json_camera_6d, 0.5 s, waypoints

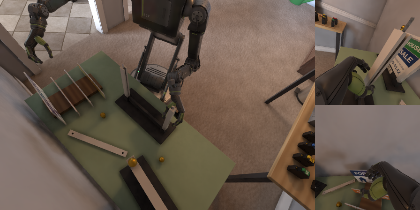R -551 -228 793, 47 82 32, -77 56 -32, 38, tips 15 20 124, 21 73 125, 4 73 125, -12 73 122, -28 75 109. L 60 80 843, -55 82 16, -79 -58 19, 47, tips 15 -16 124, 24 -78 126, 6 -77 125, -10 -41 64, -22 -39 59. Base. Camera 961, 10 -43 -90
{"right": {"position": [-0.551, -0.228, 0.793], "rotation": [0.442, 0.100, -0.891, -0.765, 0.561, -0.316], "gripper": 0.038, "thumb": [0.015, 0.020, 0.124], "index": [0.021, 0.073, 0.125], "middle": [0.004, 0.073, 0.125], "ring": [-0.012, 0.073, 0.122], "little": [-0.028, 0.075, 0.109]}, "left": {"position": [0.060, 0.080, 0.843], "rotation": [-0.250, 0.022, -0.968, -0.794, -0.577, 0.192], "gripper": 0.047, "thumb": [0.015, -0.016, 0.124], "index": [0.024, -0.078, 0.126], "middle": [0.006, -0.077, 0.125], "ring": [-0.010, -0.041, 0.064], "little": [-0.022, -0.039, 0.059]}, "base": [0.000, 0.000, 0.000]}

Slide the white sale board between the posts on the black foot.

{"right": {"position": [-0.603, -0.111, 0.781], "rotation": [0.588, 0.048, -0.808, -0.695, 0.542, -0.473], "gripper": 0.036, "thumb": [0.015, 0.021, 0.124], "index": [0.020, 0.072, 0.125], "middle": [0.004, 0.072, 0.125], "ring": [-0.012, 0.073, 0.122], "little": [-0.028, 0.075, 0.109]}, "left": {"position": [0.115, 0.059, 0.867], "rotation": [-0.271, 0.032, -0.962, -0.730, -0.658, 0.184], "gripper": 0.047, "thumb": [0.015, -0.016, 0.124], "index": [0.024, -0.079, 0.125], "middle": [0.006, -0.078, 0.125], "ring": [-0.010, -0.041, 0.066], "little": [-0.021, -0.039, 0.059]}, "base": [0.000, 0.000, 0.000]}
